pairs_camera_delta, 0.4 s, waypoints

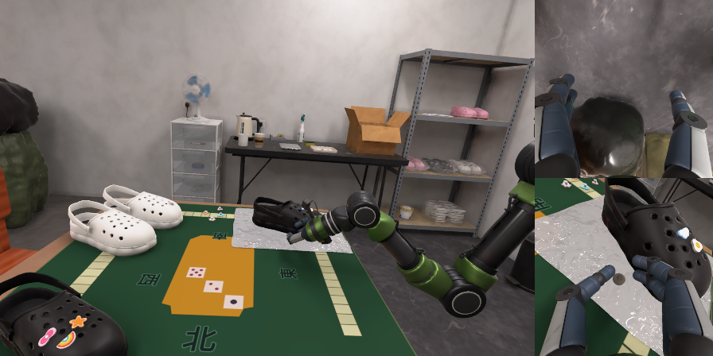R 86 162 872, -44 24 87, 74 -44 50, 23, tips 0 -21 145, 12 20 146, -12 20 147. L 141 747 407, -28 92 27, 96 26 11, 126, tips 0 75 145, 12 -74 147, -12 -74 147. Camera 1192, 8 -95 -29

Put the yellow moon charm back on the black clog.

R: position x=-1 y=+7 z=+3 rotation rx=-1.3 ry=+0.3 rz=+1.9 grip=-10 thumb thumb_x=+0 thumb_y=+4 thumb_z=-1 index index_x=+0 index_y=-4 index_z=-1 middle middle_x=+0 middle_y=-4 middle_z=-1 | L: position x=+0 y=+0 z=+0
